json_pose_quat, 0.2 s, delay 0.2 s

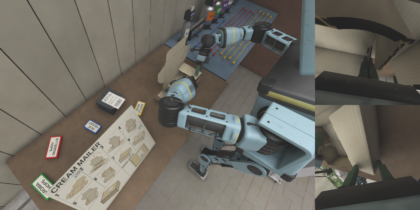R 478 -106 82, -26 40 -88, 13 -89 -44, 54. L 542 127 39, 60 7 -80, -10 99 0, 2. Base. Camera 206 652 858, 31 -41 -86, -72 -70 7
{"right": {"position": [0.478, -0.106, 0.082], "rotation": [0.218, -0.965, -0.092, 0.115], "gripper": 0.054}, "left": {"position": [0.542, 0.127, 0.039], "rotation": [0.319, -0.049, 0.946, 0.018], "gripper": 0.002}, "base": [0.000, 0.000, 0.000]}

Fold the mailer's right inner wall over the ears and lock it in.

{"right": {"position": [0.481, -0.109, 0.057], "rotation": [0.072, -0.978, -0.083, 0.175], "gripper": 0.036}, "left": {"position": [0.542, 0.127, 0.029], "rotation": [0.337, -0.046, 0.940, 0.021], "gripper": 0.000}}
